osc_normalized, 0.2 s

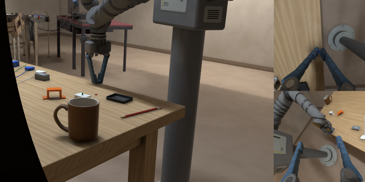R 398 -223 1139, 1 80 -60, 84 -33 -43, 124. L 459 -13 813, 0 0 -100, -100 -9 0, 6. Camera 1085 1230 1169, -53 -80 -27, -84 54 5

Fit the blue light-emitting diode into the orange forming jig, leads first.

[0.000, 0.000, 0.000, 0.000, 0.000, 0.000, -1.00, -0.007, 0.005, 0.000, -0.009, 0.003, -0.015, 0.87]
